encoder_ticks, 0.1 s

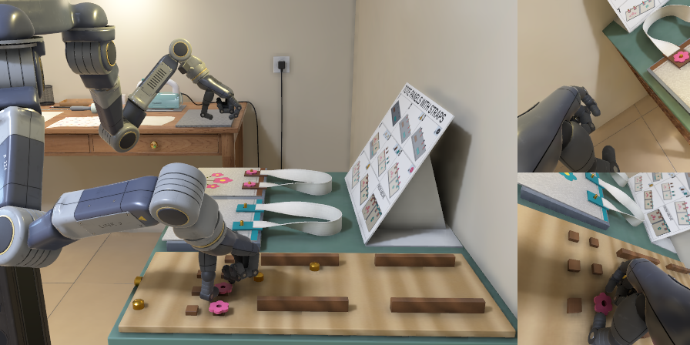R joints 63 43 -42 75 65 -98 -72, 470 -367 17, 0 0 -100, 49 87 0, 20, tips 17 23 107, 17 71 108, 6 43 74, -10 40 66, -21 39 60. L joints 87 38 -41 112 51 -102 -17, 374 439 128, 0 0 -100, -100 0 0, 30, tips 16 -16 107, 16 -78 108, 6 -44 74, -10 -40 66, -21 -39 60. Torso joints 531. Base. Camera 571 -1152 473, -5 95 -30, 100 5 -1
2760,2532,1570,2900,2791,935,1224,20,17,23,107,17,71,108,6,43,74,-10,40,66,-21,39,60,3034,2478,1586,3323,2627,892,1849,30,16,-16,107,16,-78,108,6,-44,74,-10,-40,66,-21,-39,60,531,0,0,2048

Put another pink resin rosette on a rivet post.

2759,2532,1570,2900,2791,935,1224,13,17,26,107,17,66,108,6,43,74,-10,41,66,-21,39,59,3035,2478,1586,3323,2627,892,1849,30,16,-15,107,16,-78,108,6,-44,74,-10,-40,66,-21,-39,60,531,0,0,2048
